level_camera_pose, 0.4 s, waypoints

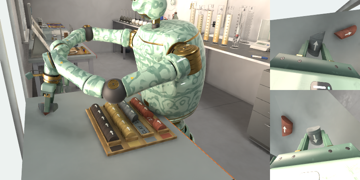R -368 442 1064, 0 100 0, 33 0 94, 41. L -362 433 830, -21 98 -3, -8 1 100, 41. Base. Camera 526, 1 39 92, 100 -2 0
R408611516500600500533500594041 L410608457479598497492501600041 B500500500

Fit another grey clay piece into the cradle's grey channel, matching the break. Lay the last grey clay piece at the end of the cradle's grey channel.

R429611501500600500468500595033 L419608447480598504526501597033
